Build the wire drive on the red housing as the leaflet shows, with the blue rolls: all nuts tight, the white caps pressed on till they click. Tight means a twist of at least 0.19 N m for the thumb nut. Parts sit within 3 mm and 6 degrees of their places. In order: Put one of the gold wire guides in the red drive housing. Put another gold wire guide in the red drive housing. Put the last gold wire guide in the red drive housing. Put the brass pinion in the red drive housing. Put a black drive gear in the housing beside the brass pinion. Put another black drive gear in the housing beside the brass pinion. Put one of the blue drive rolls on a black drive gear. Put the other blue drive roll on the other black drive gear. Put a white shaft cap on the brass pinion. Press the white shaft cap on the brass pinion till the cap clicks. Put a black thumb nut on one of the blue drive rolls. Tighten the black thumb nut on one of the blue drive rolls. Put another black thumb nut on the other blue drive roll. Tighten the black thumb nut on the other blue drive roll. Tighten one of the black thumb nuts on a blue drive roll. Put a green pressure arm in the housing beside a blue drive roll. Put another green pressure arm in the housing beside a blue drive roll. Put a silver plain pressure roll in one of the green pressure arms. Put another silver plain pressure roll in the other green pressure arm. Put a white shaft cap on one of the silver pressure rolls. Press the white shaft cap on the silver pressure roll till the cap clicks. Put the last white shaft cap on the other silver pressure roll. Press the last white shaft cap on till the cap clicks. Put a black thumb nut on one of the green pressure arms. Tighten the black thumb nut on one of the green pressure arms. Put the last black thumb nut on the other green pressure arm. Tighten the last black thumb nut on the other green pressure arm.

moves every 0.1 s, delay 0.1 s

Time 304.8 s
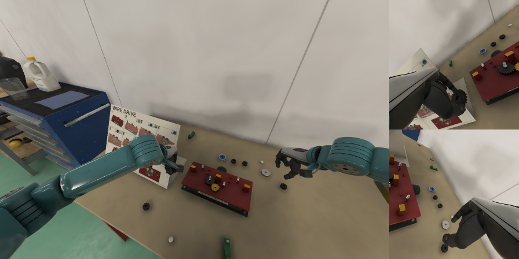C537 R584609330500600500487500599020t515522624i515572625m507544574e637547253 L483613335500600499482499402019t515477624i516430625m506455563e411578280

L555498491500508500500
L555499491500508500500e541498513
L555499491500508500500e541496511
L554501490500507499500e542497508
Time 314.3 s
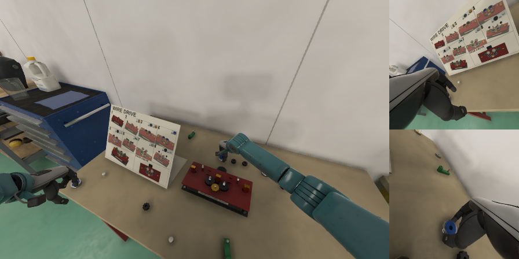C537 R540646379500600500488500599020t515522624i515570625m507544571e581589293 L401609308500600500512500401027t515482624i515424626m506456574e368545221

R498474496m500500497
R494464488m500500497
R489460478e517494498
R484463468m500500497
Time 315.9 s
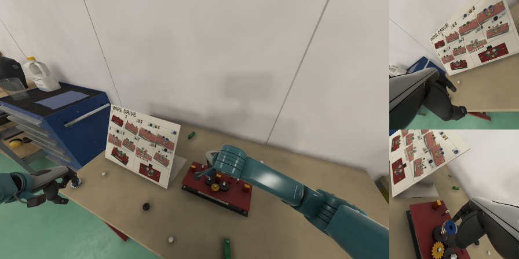C537 R518619333500600501488499599020t515522624i515570625m507545563e587593286 L401609308500600500512500401027t515482624i515424626m506456574e368545221

R500502501
hold
R500500500
hold
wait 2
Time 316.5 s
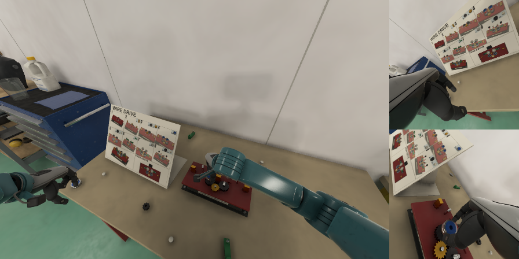C537 R518621333500600500488500599020t515522624i515570625m507545563e587594286 L400609308500600500512500401027t515482624i515424626m506456574e368545221

R501500501499500501500
R501501501498500501500
R501502501
R500503500
R500504500
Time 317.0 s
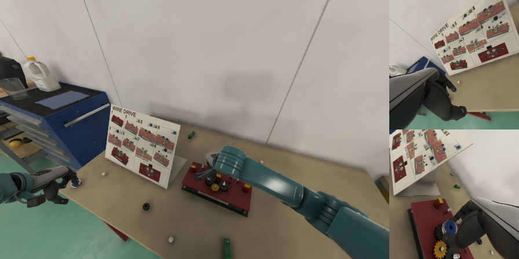C537 R518621334499600498488502599020t515522624i515570625m507545563e588594285 L400609308500600500512500401027t515482624i515424626m506456574e368545221

R500507500
R500510500
R500512499
R501508499
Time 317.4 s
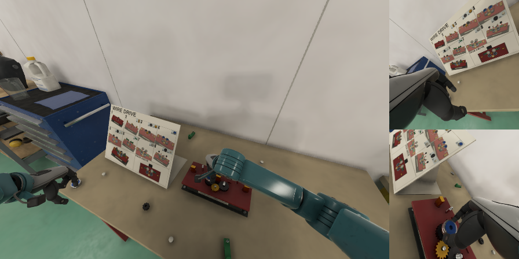C537 R518624334499600498488502599020t515522624i515570625m507545563e588595284 L401609308500600500512500401027t515482624i515424626m506456574e368545221

R500503500
hold
hold
hold
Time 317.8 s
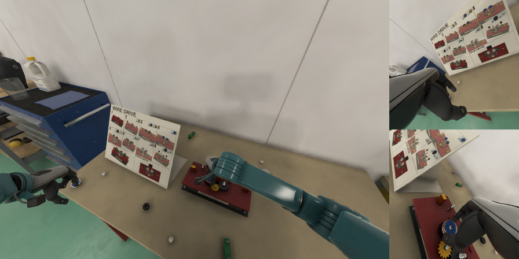C537 R518626334499600498488502599020t515522624i515571625m507545563e588596284 L401609308500600500512500401027t515482624i515424626m506456574e368545221

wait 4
R500503500
R500507500
R500506500
hold
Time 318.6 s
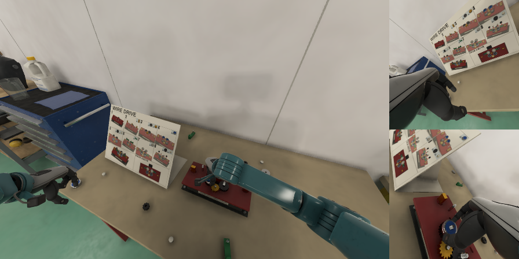C537 R518628334499600498488502599020t515522624i515570625m507545563e588596283 L401609308500600500512500401027t515482624i515424626m506456574e368545221

hold
R500501500t500510498i502490498 L493502506t500503500i500497500
Rt500499500i500499500 L486503512
Ri500501500 L477505520
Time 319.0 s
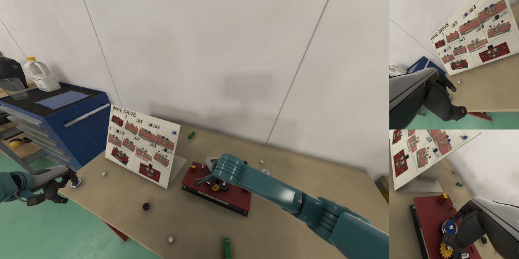C537 R518628334499600499488501599021t515522624i515571625m507545563e588596283 L399609309500600500512500401029t515483624i515423626m506456574e368545221

R500499500t500499500i500502500 L469507526
R500491500t500499500i500502500 L464509530
R503482500t500498500i500502500 L462511531
R514474499t500497500i500503500m500500501 L462513531
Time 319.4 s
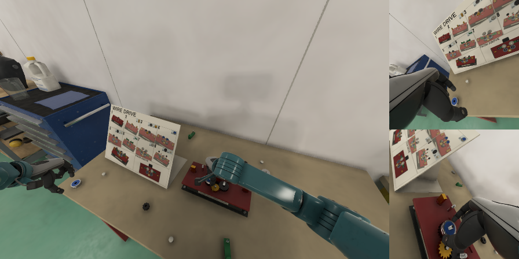C537 R518626334499600498488501599024t515520624i515573625m507545563e588596283 L386613320501600500512500401031t515485624i515422626m506456574e368548226

R528472499t500498500m500499505 L463516531
R541476498m500500506e536482493 L465522530e506512529
R549482497500500500500m500500506e544480486 L468528527
R553487496m500500506e547479479 L475533520
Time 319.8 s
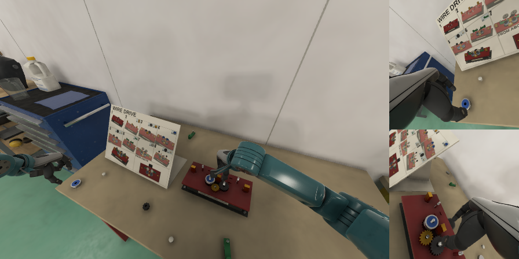C537 R531615333499600499488501599027t515518624i515576625m507544568e597591283 L370621332501600500512500401031t515485624i515422626m506456574e370553237

R553490496e546477475 L483536513500500501500
R553492496500500499500m500499504e545472471 L491530506
R554493496 L497521502
R554494496 L500511500
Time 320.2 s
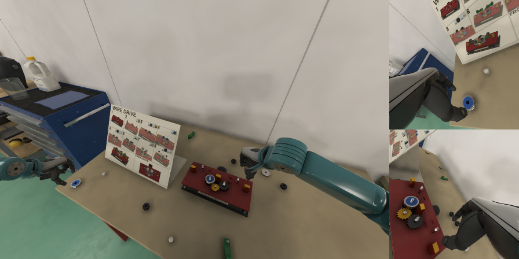C537 R553611332500600499488501599027t515518624i515576625m507544574e617581273 L364633337500600500512500401031t515485624i515422626m506456574e374560246

R554496496
R551496497 L500502500
R547497497501500499500
R536497498
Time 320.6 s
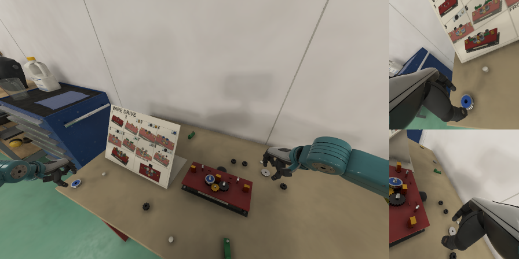C537 R575610330500600499488501599027t515518624i515576625m507543574e632563259 L364636337500600500512500401031t515485624i515422626m506456574e374561247

R524498498
R512499499
hold
hold
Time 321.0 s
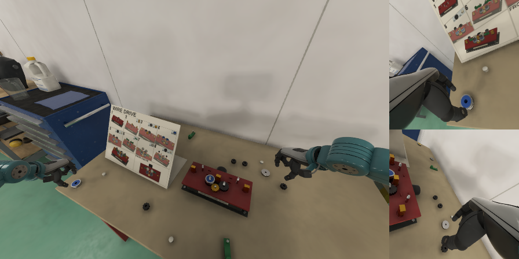C537 R584609330500600500488500599027t515518624i515576625m507543574e637548253 L364636337500600500512500401031t515485624i515422626m506456574e375561247

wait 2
L500505501
L500512502
L501518502
L500520501
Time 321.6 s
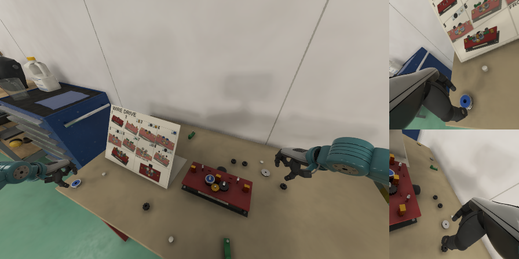C537 R584609330501600500488500599027t515518624i515576625m507543574e636548253 L364638338500600500512500401031t515485624i515422626m506456574e375562248

L500518500
L499514500
L500508500
hold
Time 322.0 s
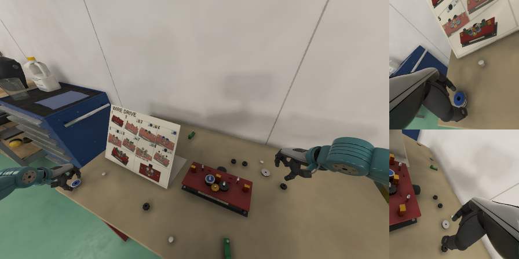C537 R584609330501600500488500599027t515518624i515576625m507543574e637548253 L364645338500600500512500401031t515485624i515422626m506456574e377566250

hold
Lt500497500i500503500
Lt500494500i500505500
Li500505500
Lt500496500i500506500
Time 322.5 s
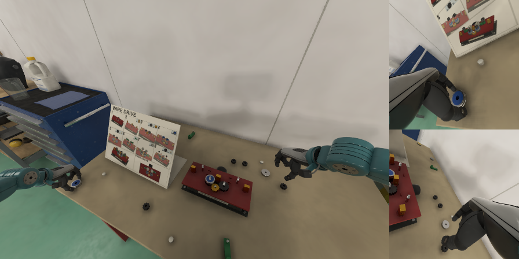C537 R584609330501600500488500599027t515518624i515576625m507543574e637548253 L364646338500600500512500401027t515483624i515424626m506456574e378567250

Lt500496500i500506500
Lt500501500i500501500
Lt500493499i501507498m500500499
Lt501486497i502515496m500500497
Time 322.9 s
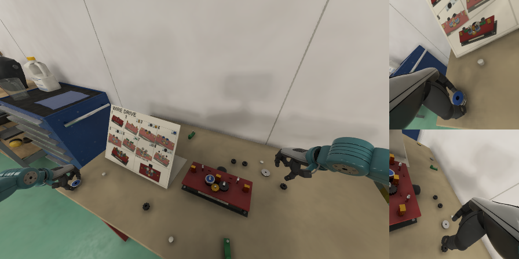C537 R584609330501600500488500599027t515518624i515576625m507543574e636548253 L364646338500600500512500401023t515480624i515427626m506456574e378567250

L500498500t501480496i502519495
L501490500m500500497
L503479500500501500500t501480495i502518495m500500497
L514469500500503500500t502480495i503519495m500500497
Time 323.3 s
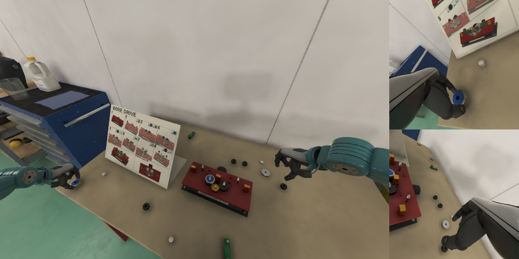C537 R584609330501600500488500599027t515518624i515576625m507543574e637548253 L364643338500600500512500401020t515478624i515430625m506456571e377566249

L528464499500504500500m500500497
L541466497500505500500m500500497
L548472496500506500500
L553478496500507499500m500500497
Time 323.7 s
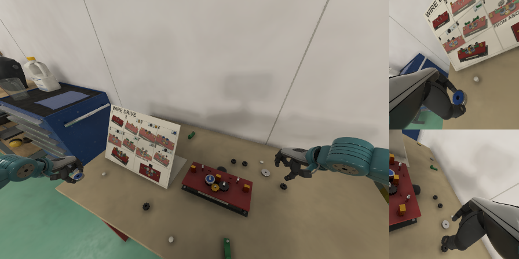C537 R584609330501600500488500599027t515518624i515576625m507543574e637548253 L377630337499600500506500400020t515478624i516429625m507456567e373559245

L554482496499508499500e499494502
L556485496499508499500e501496507
L556487496500509500500m500499498
L557489496500509500500
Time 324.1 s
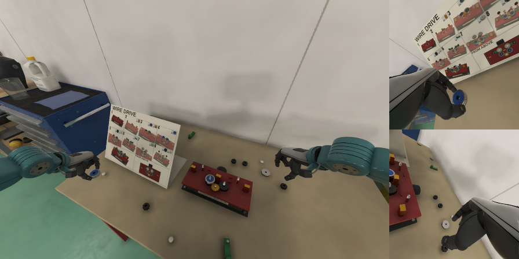C537 R584609330501600500488500599027t515518624i515576625m507543574e637548253 L400622336500600500495500400020t515478624i516429625m507456564e373557245

L556489497500509500500
L557490496500510499500
L557491496500510499500
L557492496500510500500e514506524
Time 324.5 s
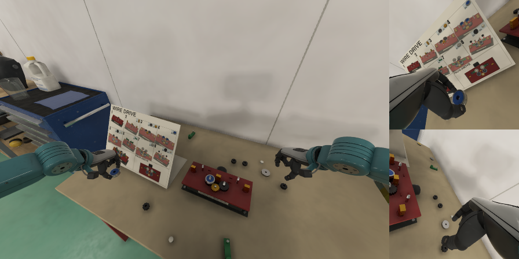C537 R584608330501600500488500599027t515518624i515576625m507543574e637548253 L423618334500600501481501402021t515478624i516429625m507455563e375559251

L557493496499510500500e516504527
L557494496499510499500e519505528
L557494496500510499500e521507528
L557494496500510500500e524507529
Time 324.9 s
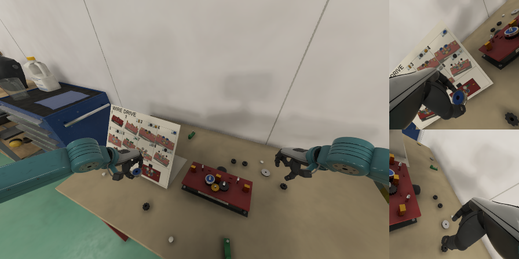C537 R584609330501600500488500599027t515518624i515576625m507543574e636548253 L447615333500600500468500405021t515478624i516429625m507455563e382561261

L557495496500510500500e528507530
L557496496500510500500e531506529
L557497495500510500500e533506528
L557496495500509499500e536505527
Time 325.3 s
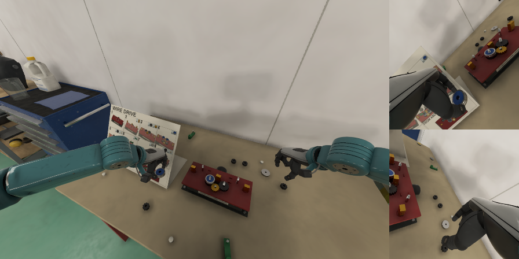C537 R584609330501600500488500599027t515518624i515576625m507543574e637548253 L471613331500600500454500411021t515478624i516429625m507455563e393564274

L557497496500509499500e539506525
L558497496501509500500e542504524
L557499496501508500500e544502522
L557499496500508500500
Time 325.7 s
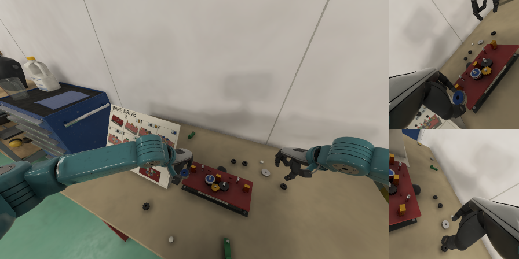C537 R584609330501600500488500599027t515518624i515576625m507543574e637548253 L495612330500600500443500418021t515478624i516429625m507455563e409566285

L557500496500508499500
L557502495500507499500t503481495
L555505495501506499500
L548508496501505500500
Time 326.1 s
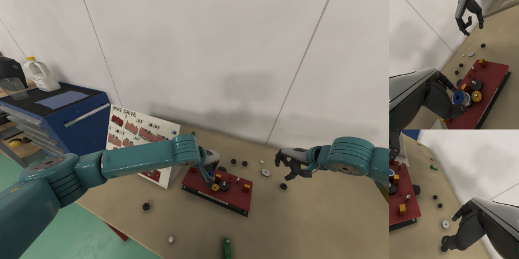C537 R584609330501600500488500599027t515518624i515576625m507543574e637548253 L519613328500600500435500424021t516478624i516429625m507455563e429567292

L537512497500503500500
L521515499
L508515500501501499500e507504498
R500500500 L500510500
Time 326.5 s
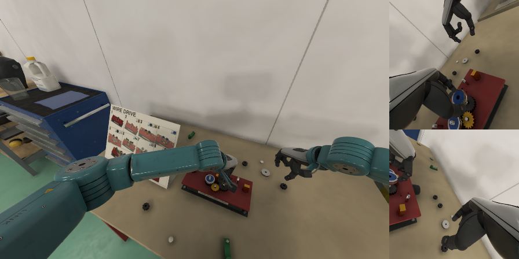C537 R584609330501600500488500599027t515518624i515576625m507543574e636548253 L532618327500600500432500427021t517478624i516429625m507455563e444570292

L499504500
hold
hold
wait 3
L499501501498500501500
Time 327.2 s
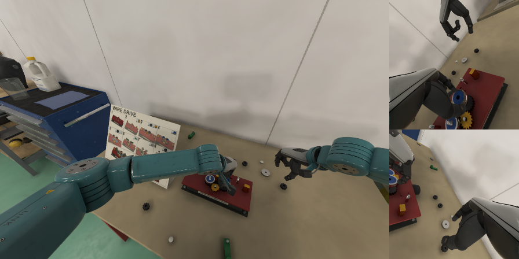C537 R584609330501600500488500599027t515518624i515576625m507543574e637548253 L532620328501600501431501427021t517478624i516429625m507455563e444570292

L499502502497500501500
hold
L500501501
L500504500
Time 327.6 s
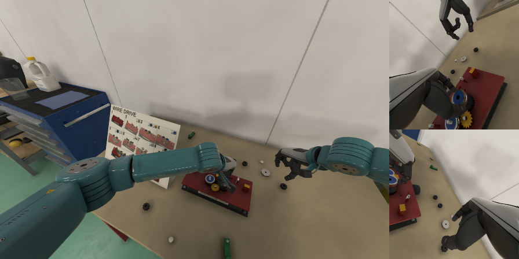C537 R584609330501600500488500599027t515518624i515576625m507543574e637548253 L532621328500600498431498427021t517478624i516429625m507455563e444570292

L500507500
L500510500
L500512500
L500509499
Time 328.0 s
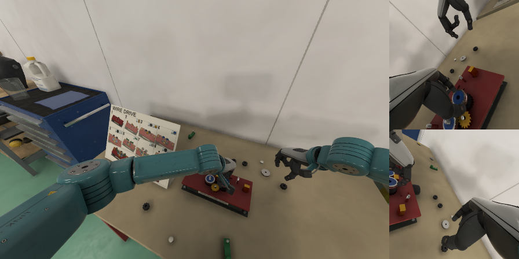C537 R584609330501600500488500599027t515518624i515576625m507543574e637548253 L532624328500600498431498427021t517478624i516429625m507455563e444572291

hold
hold
hold
L500503500
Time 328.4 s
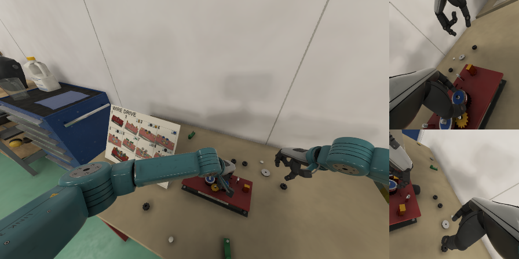C537 R584609330501600500488500599027t515518624i515576625m507543574e637548253 L532626328500600498431498427021t517478624i516429625m507455563e445573291

L500507500
L500506500
hold
hold
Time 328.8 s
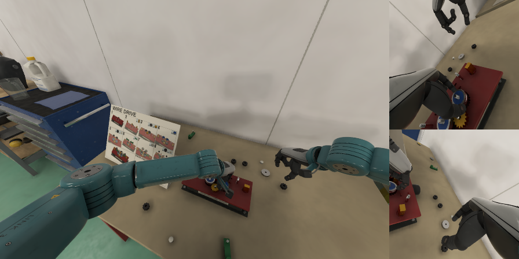C537 R584609330501600500488500599027t515518624i515576625m507543574e637548253 L532628328500600498431498427021t517478624i516429625m507455563e445574291

Lt500490498i500510498
Lt500501500i500501500
Li500499500
L499498500t500501500i501498500
L499492500t500501500i500498500
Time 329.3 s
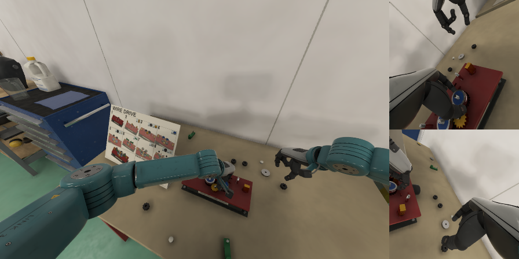C537 R584609330501600500488500599027t515518624i515576625m507543574e636548253 L532628328500600498431498427024t517480624i515427625m507455563e445574291

L498484499500501500500t500502500i500498500
L490479491500503500500
L480478483500506500500t499502500m500501505
L470482475500510500500i500499500m500502507
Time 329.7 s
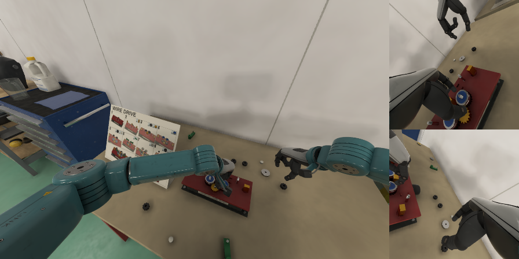C537 R584609330500600500488500599027t515518624i515576625m507543574e636548253 L529621325500600498429499429026t517481624i515425625m507455563e442572291

L463488470500513500500i500499500m500502508e455492497
L460494467500515500500m500500506
L460497466500516500500m500499504
L460500466499517501500m500499503
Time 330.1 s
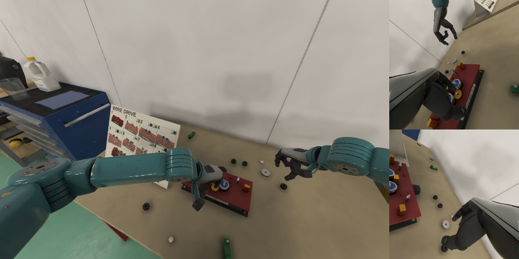C537 R584609330500600500488500599027t515518624i515576625m507543574e637548253 L514616313500600500417500444027t516482624i515424625m507457572e424569290

L459503466499518501500
L459506466499518500500
L460509466499517500500
L462515467499516500500
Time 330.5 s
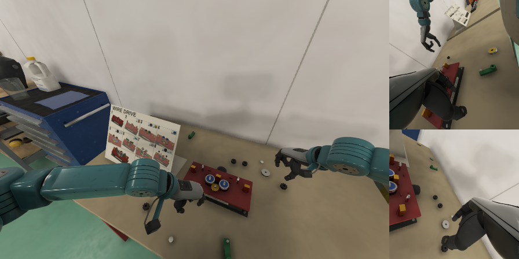C537 R584609330500600500488500599027t515518624i515576625m507543574e637548253 L497618299499600500406499466027t516482624i515424625m507456574e405567282

L464521470500515500500e467497474
L471529476500512500500e476501477
L480533484499509500500
L490530491499505500500
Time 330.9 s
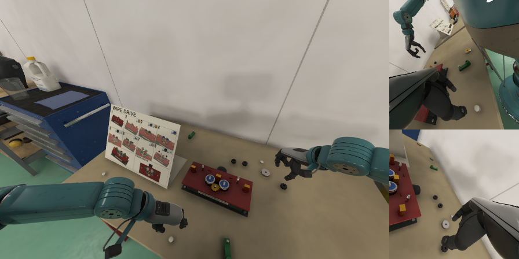C537 R584609330500600500488500599027t515518624i515576625m507543574e637548253 L484627288500600500401500484027t516482624i515424625m507456574e392567271

L497521497
L499511500500501501500
L500505500
hold
